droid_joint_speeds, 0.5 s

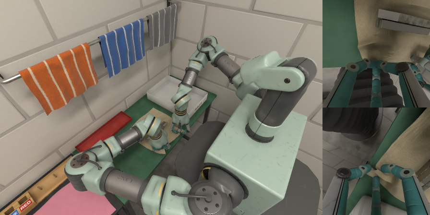R joints 102 31 -129 130 -120 69 -101, 348 -147 834, -4 0 -100, 100 0 -4, 25, tips 0 -21 146, 18 10 145, -17 10 145. L joints 82 24 -99 123 -127 82 26, 354 2 854, -5 -25 -97, 63 -76 17, 0, tips 0 8 143, 6 -3 143, -4 -2 143. Torso joints 347. Base. Camera 49 362 1625, 45 -53 -72, -78 -62 -3

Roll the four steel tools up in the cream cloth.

[0.00, -0.01, 0.00, -0.01, 0.01, 0.00, -0.01, 1.00, 0.000, 0.036, -0.017, -0.041, -0.022, -0.022, 0.042, -0.024, -0.023, 0.00, 0.00, 0.00, 0.00, 0.00, 0.00, 0.00, 0.77, 0.000, 0.000, 0.000, 0.000, 0.000, 0.000, 0.000, 0.000, 0.000, 0.000, 0.000, 0.000, 0.000]
